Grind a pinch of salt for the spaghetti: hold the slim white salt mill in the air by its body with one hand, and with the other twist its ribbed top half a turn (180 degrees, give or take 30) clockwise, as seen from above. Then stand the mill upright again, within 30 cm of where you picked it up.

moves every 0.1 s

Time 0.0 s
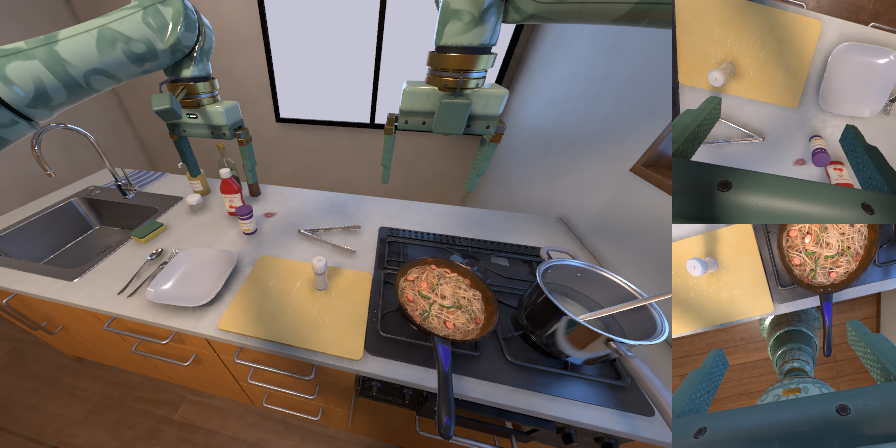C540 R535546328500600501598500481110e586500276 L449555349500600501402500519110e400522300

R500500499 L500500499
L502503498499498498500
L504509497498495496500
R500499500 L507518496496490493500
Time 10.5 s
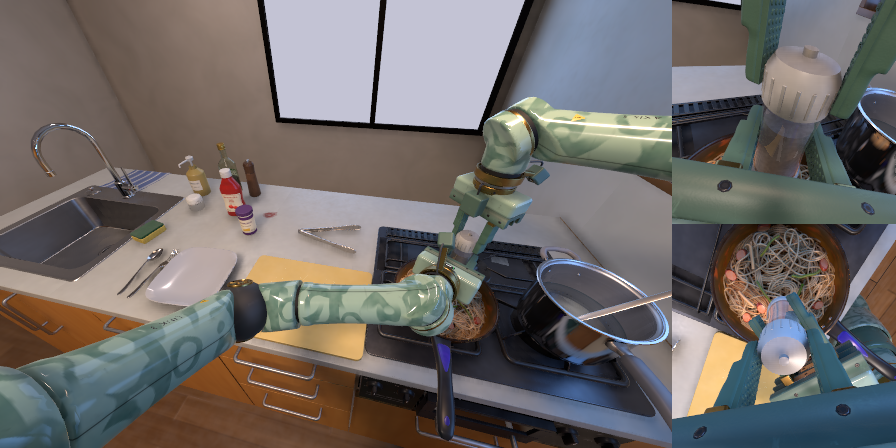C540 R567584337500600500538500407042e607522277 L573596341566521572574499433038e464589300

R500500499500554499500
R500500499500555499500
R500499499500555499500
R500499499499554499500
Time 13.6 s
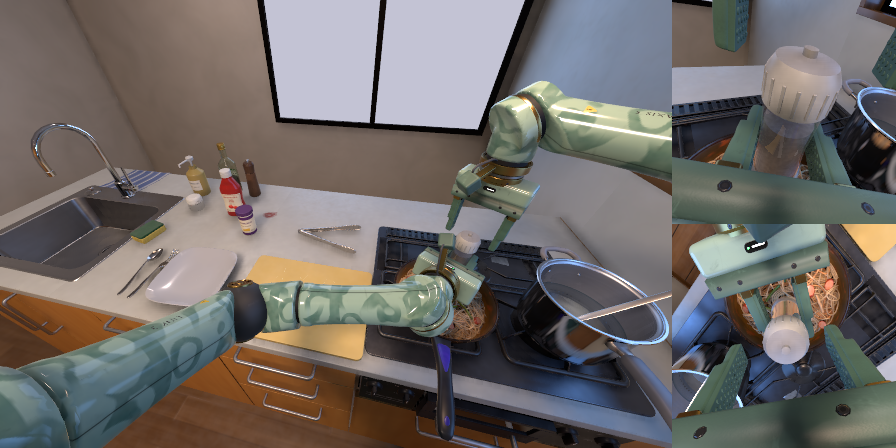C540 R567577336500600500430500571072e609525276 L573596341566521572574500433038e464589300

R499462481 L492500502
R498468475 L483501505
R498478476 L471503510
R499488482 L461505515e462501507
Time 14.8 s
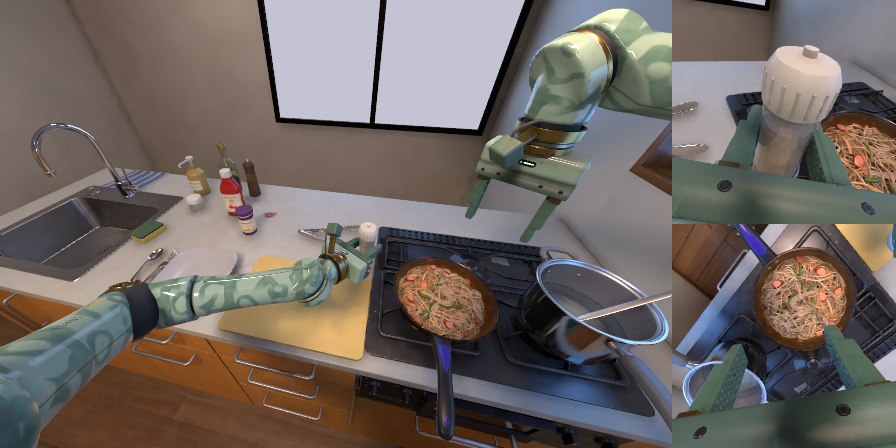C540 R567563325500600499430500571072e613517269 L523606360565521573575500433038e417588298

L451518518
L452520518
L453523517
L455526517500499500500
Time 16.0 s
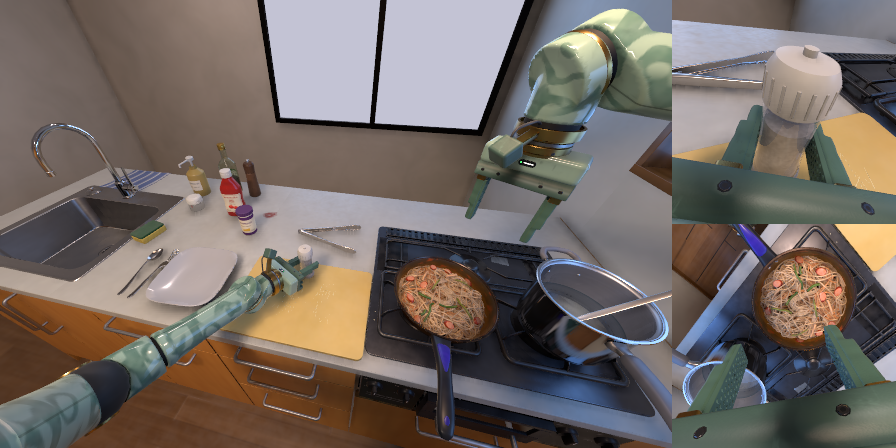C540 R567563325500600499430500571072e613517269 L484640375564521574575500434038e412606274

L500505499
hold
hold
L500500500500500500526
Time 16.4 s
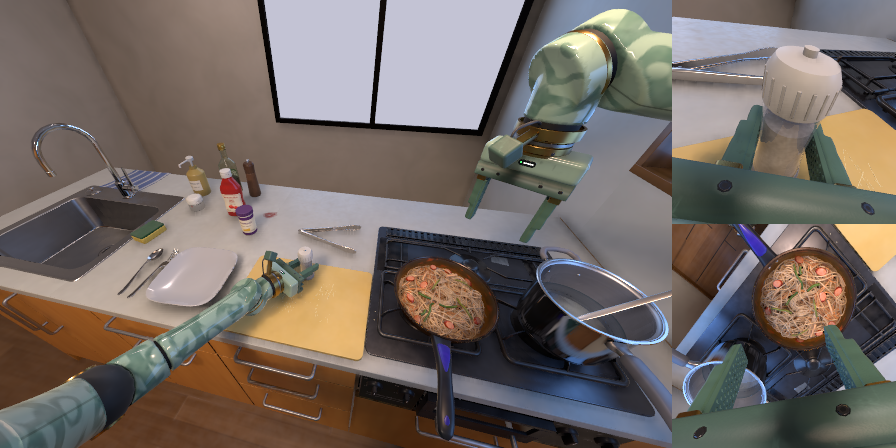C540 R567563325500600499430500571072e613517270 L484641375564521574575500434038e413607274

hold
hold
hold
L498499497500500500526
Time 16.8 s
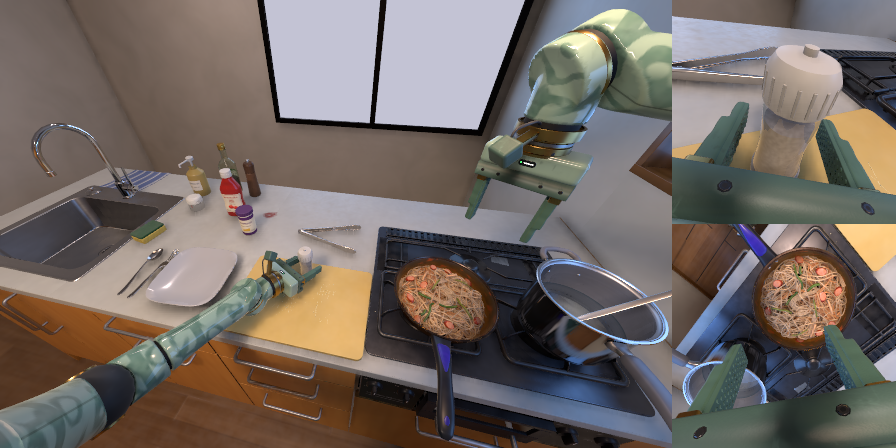C540 R567563325500600499430500571072e613517269 L483641374564521574575500434078e414607274

L495498493
L489496487
L483493481
L478488475
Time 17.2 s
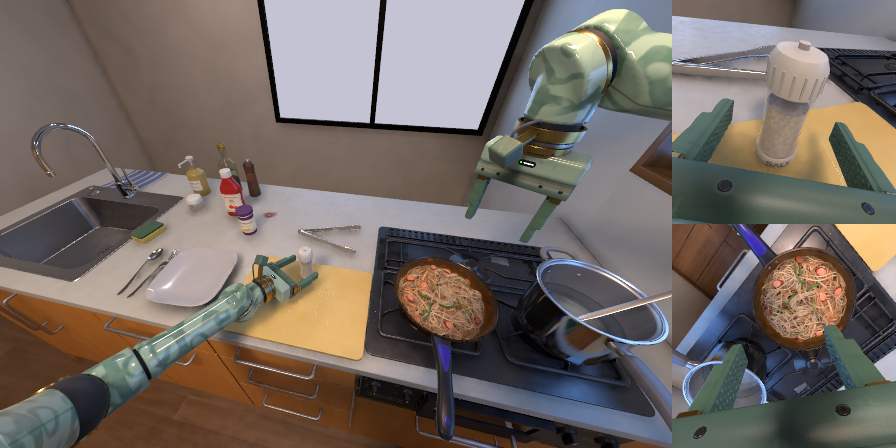C540 R567563325500600499430500571072e613517269 L478639368564521574576500435090e407606270

L475483471
L476479472
L480477477
L486480483
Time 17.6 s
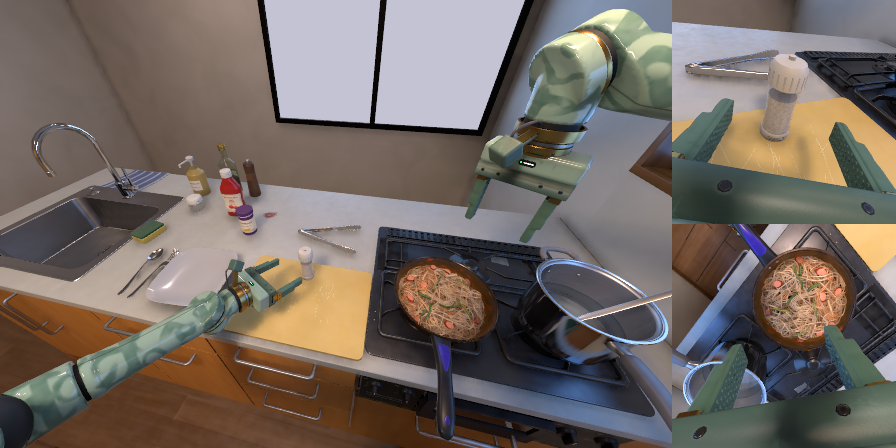C540 R567563325500600499430500571072e614517270 L468631357564521574576500435090e393599261

L491485489
L495491494
hold
hold
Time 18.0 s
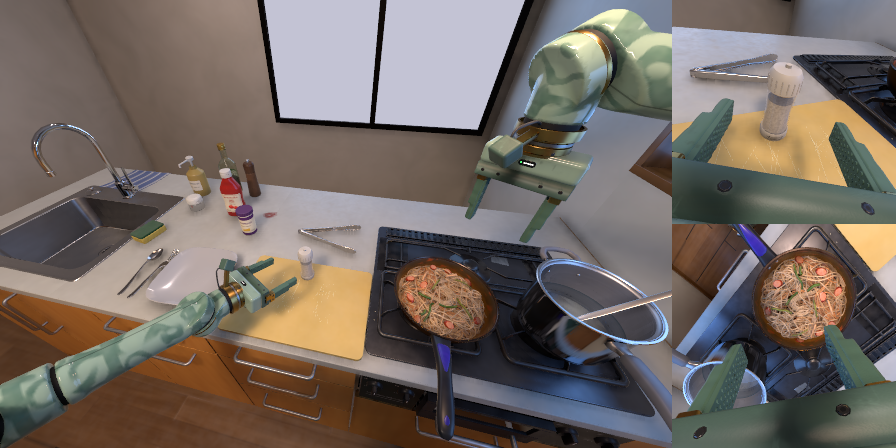C540 R567563325500600499430500571072e614517270 L466627355564521574576500434090e388595259

hold
hold
hold
hold
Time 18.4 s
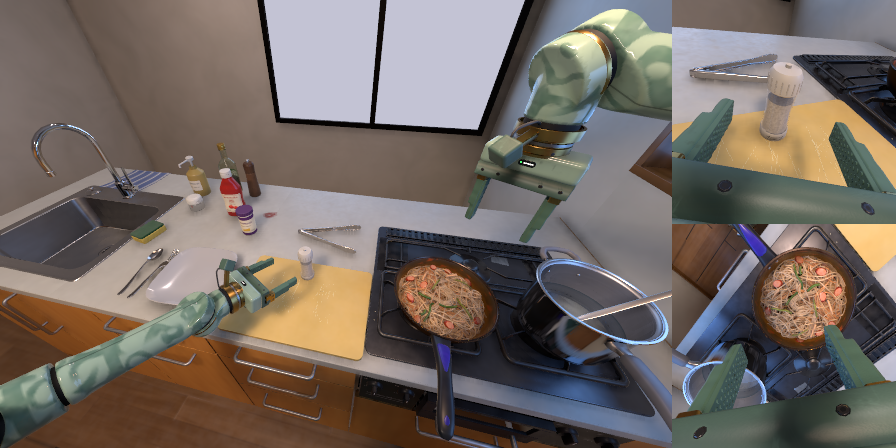C540 R567563325500600499430500571072e613517270 L466628355564521574575500434090e389595259

hold
hold
hold
hold
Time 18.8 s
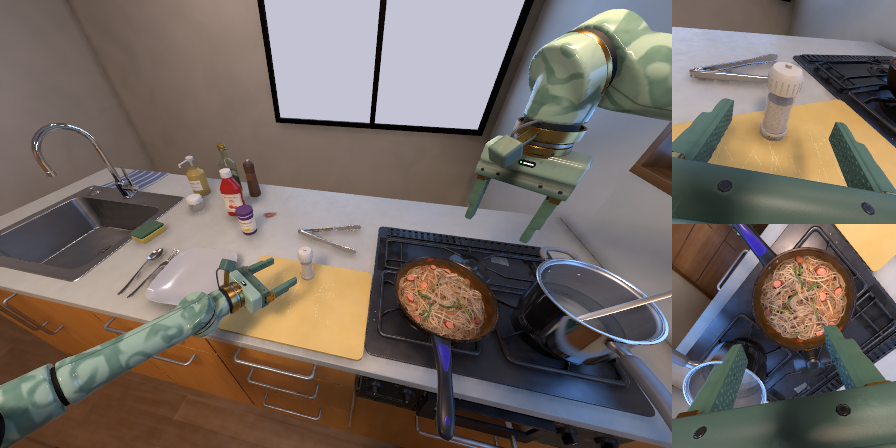C540 R567563325500600499430500571072e613517270 L466628355564521574575500434090e389595259

done
